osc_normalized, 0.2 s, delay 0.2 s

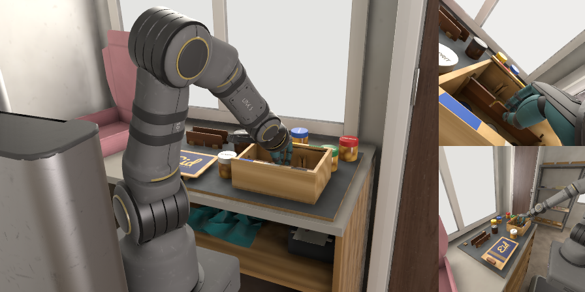R 450 -90 55, 20 1 -98, 97 -11 20, 0, tips 12 32 104, 20 44 105, 5 45 105. Base. Camera -398 -376 500, 81 43 -40, 45 -89 -6

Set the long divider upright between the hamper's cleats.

[0.001, 0.002, 0.109, 0.000, 0.000, 0.000, 0.82, 0.000, -0.025, 0.002, -0.001, 0.015, 0.000, 0.000, 0.008, 0.001, 0.000, 0.000, 0.000]
